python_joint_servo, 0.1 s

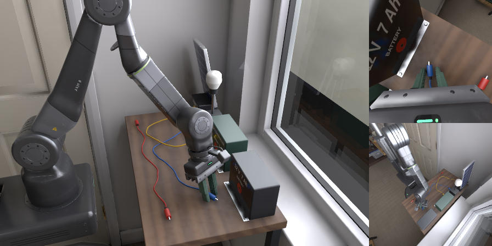R joints 9 39 106 -26 28 74, 496 -175 814, 13 -23 -96, -87 -50 0, 25. Torso joints 391. Camera 233 -812 1464, 24 82 -51, 96 -29 -1
arm.servo_j([0.158, 0.680, 1.851, -0.460, 0.483, 1.290])
arm.gripper.move(0.025)
torso.move(0.391)

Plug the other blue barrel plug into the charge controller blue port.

arm.servo_j([0.157, 0.682, 1.851, -0.459, 0.481, 1.289])
arm.gripper.move(0.000)
